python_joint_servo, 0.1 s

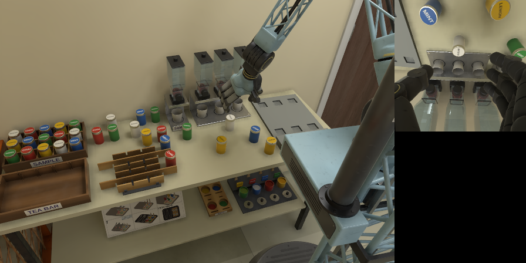R joints 0 35 31 132 -104 24 27, 582 225 219, 38 4 -93, -11 99 0, 94, tips 0 -60 176, 30 58 178, 0 57 178, -30 58 178. Torso joints 608. Base. Camera -402 600 962, 73 -15 -66, -19 -98 1
arm.servo_j([-0.004, 0.615, 0.540, 2.306, -1.809, 0.427, 0.469])
arm.gripper.move(0.094)
arm.move_thumb(0.000, -0.060, 0.176)
arm.move_index(0.030, 0.058, 0.178)
arm.move_middle(0.000, 0.057, 0.178)
arm.move_ring(-0.030, 0.058, 0.178)
torso.move(0.608)
base.move(0.000, 0.000, 0.000)

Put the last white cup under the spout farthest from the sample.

finish()
